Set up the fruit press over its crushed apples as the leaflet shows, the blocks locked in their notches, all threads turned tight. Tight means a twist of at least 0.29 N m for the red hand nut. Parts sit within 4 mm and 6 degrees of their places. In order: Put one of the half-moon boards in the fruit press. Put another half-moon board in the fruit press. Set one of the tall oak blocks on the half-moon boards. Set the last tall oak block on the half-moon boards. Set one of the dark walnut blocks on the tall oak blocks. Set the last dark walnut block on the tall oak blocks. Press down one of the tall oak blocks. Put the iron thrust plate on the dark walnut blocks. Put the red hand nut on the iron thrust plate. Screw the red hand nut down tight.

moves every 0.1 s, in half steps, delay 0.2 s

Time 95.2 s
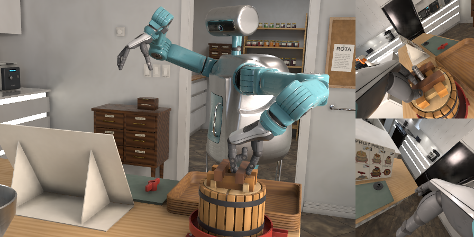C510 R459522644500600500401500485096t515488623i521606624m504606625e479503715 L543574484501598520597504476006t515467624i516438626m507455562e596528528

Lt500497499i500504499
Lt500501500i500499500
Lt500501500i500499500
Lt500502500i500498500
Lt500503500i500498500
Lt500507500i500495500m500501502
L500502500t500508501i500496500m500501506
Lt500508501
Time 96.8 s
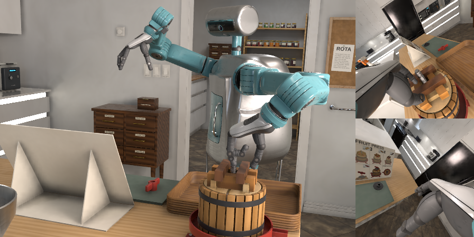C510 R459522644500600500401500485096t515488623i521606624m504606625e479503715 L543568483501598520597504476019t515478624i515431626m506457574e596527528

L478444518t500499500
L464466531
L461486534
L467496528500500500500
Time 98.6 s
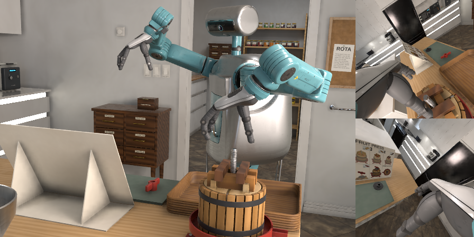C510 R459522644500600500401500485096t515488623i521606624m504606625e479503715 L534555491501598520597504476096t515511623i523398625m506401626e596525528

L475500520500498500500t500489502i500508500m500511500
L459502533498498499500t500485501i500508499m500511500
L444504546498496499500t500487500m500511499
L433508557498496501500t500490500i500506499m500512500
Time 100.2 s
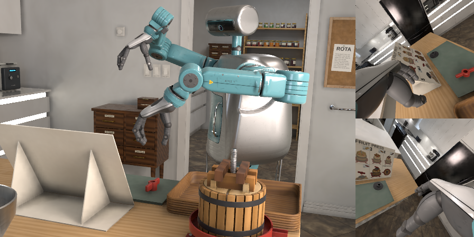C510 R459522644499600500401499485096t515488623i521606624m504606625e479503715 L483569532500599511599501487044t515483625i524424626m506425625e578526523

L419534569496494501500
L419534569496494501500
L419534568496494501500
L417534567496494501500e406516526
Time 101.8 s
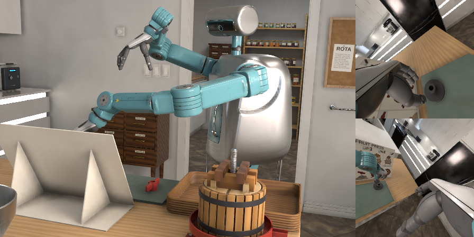C510 R459522644499600500401499485096t515488623i521606624m504606625e479503715 L418599586500600501600500502044t516483625i524424626m506423625e508542555

L496532501
L499520498
L500510500
hold
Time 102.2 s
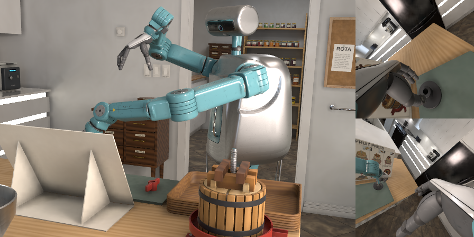C510 R459522644499600500401499485096t515488623i521606624m504606625e479503715 L415608588500600501600500502044t515483625i524424626m506423625e506546560

hold
hold
L500514500
L500530500498498501500
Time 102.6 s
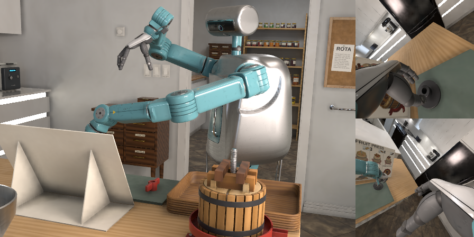C510 R459522644500600500401500485096t515488623i521606624m504606625e479503715 L415609588500600501600500502044t515483625i524424626m506423625e506547561

L500538500
L500538500
L500530500
L499522502
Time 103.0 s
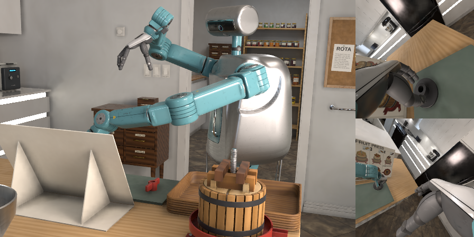C510 R459522644500600500401500485096t515488623i521606624m504606625e479503715 L415615588500600500600500503044t515483625i524424626m506423625e506549562

L500512500
hold
hold
Lt500497500i500503500m500503500
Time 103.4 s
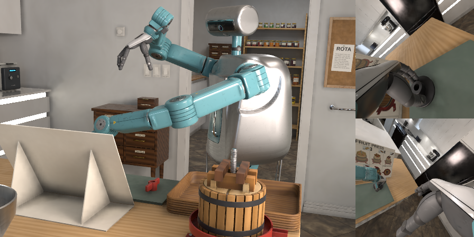C510 R459522644500600500401500485096t515488623i521606624m504606625e479503715 L415619588499600500600501503044t515483625i524424626m506423625e505552564

Lt500491500i500509500m500508500
Lt500488500i500512500m500512500
Lt500497499i500502499m500502499
Lt500491498i499504499m500503499
Lt501482494i499508497m500506497
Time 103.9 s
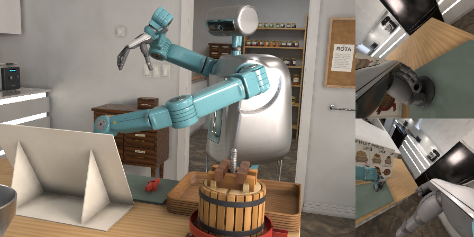C510 R459522644500600500401500485096t515488623i521606624m504606625e479503715 L415619588499600500600501503029t516476625i524432626m506431625e505552564

Lt502477493i499511497m500509497
Lm500508497
L500498500t501486496i498509498m500506498
L500492500
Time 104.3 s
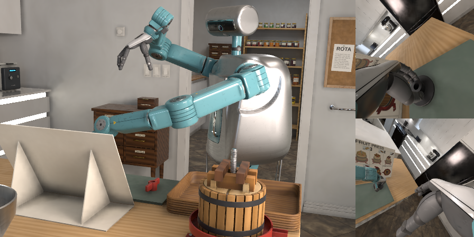C510 R459522644500600500401500485096t515488623i521606624m504606625e479503715 L415619588499600500600501503025t515472624i524432625m506433624e505552564

L500482500
L500466500
L500452500t502484496i499511498m500507498
L499440502t502481495i499512497m500508498
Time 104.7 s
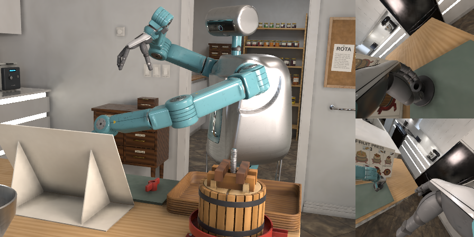C510 R459522644500600500401500485096t515488623i521606624m504606625e479503715 L415618588500600500600501503025t515473624i524432625m506433624e506551563

L500432500t503479494i499513497m500509497e499462483
L500428500t503479493i498512496e499460483
L500434500e497466489
L500458500
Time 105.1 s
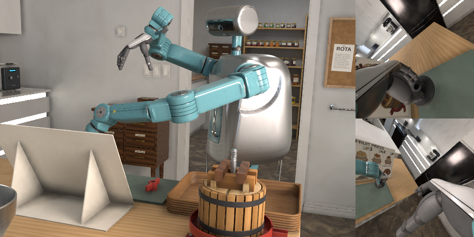C510 R459522644500600500401500485096t515488623i521606624m504606625e479503715 L415607588499600500600501503025t515472624i524432626m506433625e506546560

hold
hold
hold
B496499500
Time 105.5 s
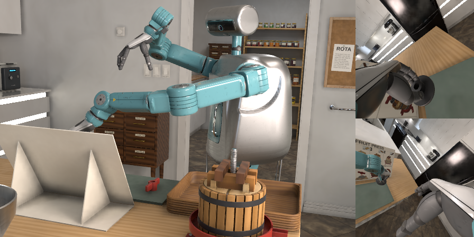C510 R459522644500600500401500485096t515488623i521606624m504606625e479503715 L415598588499600500600501503024t515472624i524432625m506433625e506541558

B484498499
B468496498
B456494497
B452493497
B457493498
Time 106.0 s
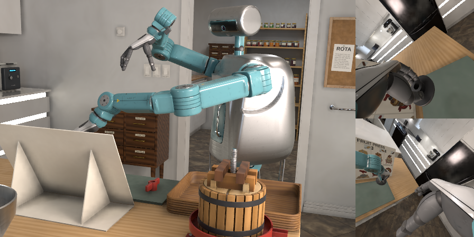C510 R464522646500600500401500486096t515488623i521606624m504606625e486503717 L420599590500600500600500502024t515472624i524432625m506433625e512542560

L496500499 B469495499
B486498499
hold
hold
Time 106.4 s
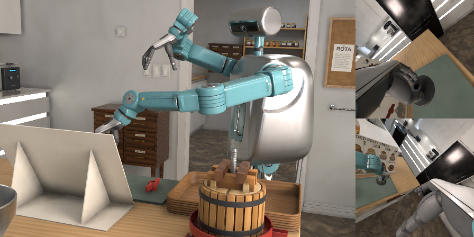C510 R484521652499600500401499486096t515488623i521606624m504606625e504503723 L439597597499600499600501502024t515472624i524432625m506433625e529542566

hold
hold
hold
hold
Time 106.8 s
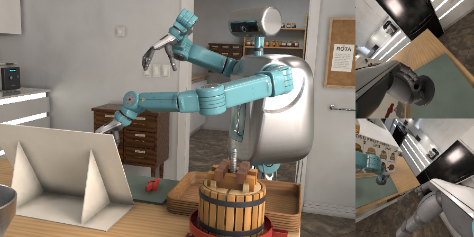C510 R483522652500600500401500486096t515488623i521606624m504606625e505503723 L438598597500600500600500502024t515472624i524432625m506433625e529542566

hold
hold
hold
L512488489
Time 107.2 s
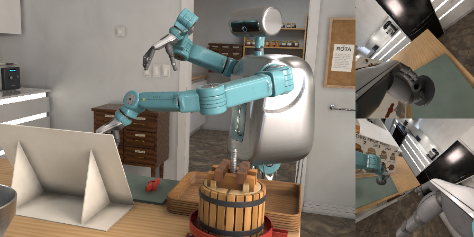C510 R484522652500600500401500486096t515488623i521606624m504606625e505503723 L439598597500600500600500502024t515472624i524432625m506433625e529541566

L522478475500498500500t504480494
L535468458500496500500
L549464450500494500500
L561460437500488500500
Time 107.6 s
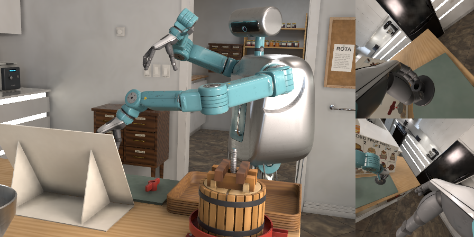C510 R484522652500600500401500486096t515488623i521606624m504606625e505503723 L441596595499600499600501502024t516472624i524432625m506433625e531541563

L567456428500484500500
L571452423500480500500
L571450423501480498500e570472442
L571450423501480498500e572470447
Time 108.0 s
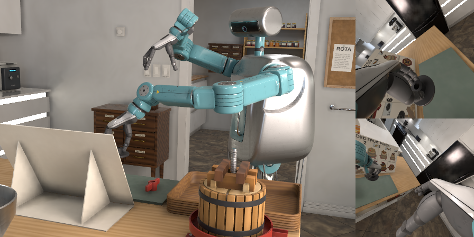C510 R484522652500600500401500486096t515488623i521606624m504606625e505503723 L453588582499600499600501510024t517472624i524432625m506434625e542537550

L572450421501480498500e577476452
L574452422501480498500e577478458
L574452422500480500500e580478463
L573452424500480500500e576480471
